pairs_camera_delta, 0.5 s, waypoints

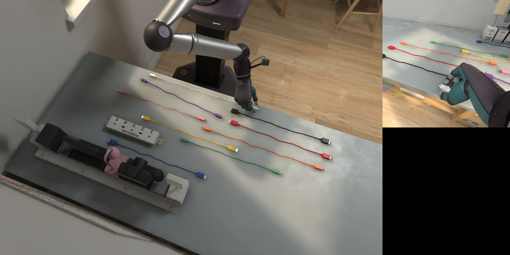R 274 -90 1143, 52 53 67, -36 85 -39, 12, tips 15 28 125, 15 65 125, 6 43 74, -10 40 67, -21 39 59. Base. Camera 1797, -1 -43 -90

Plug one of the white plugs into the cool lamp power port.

position x=+0 y=+1 z=+2 grip=-7 thumb thumb_x=-1 thumb_y=+6 thumb_z=+0 index index_x=+0 index_y=-4 index_z=+0 middle middle_x=+0 middle_y=+0 middle_z=+0 ring ring_x=+0 ring_y=+0 ring_z=-1 little little_x=+0 little_y=+0 little_z=+0 | base forward=+0 left=+0 turn_left=+0.0
